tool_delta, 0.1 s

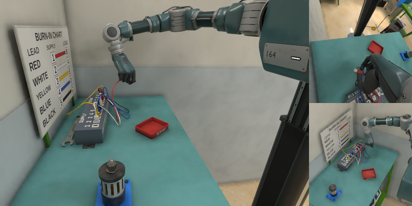R -128 238 805, -17 94 31, 75 33 -57, 4, tips 18 33 106, 19 59 108, 6 45 63, -10 43 56, -22 42 51. Base. Camera 1194, 2 39 92, 100 -4 0

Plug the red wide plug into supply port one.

R485511494502500519496t500507497i501492495m500500500r500500500l500500500 B500500500
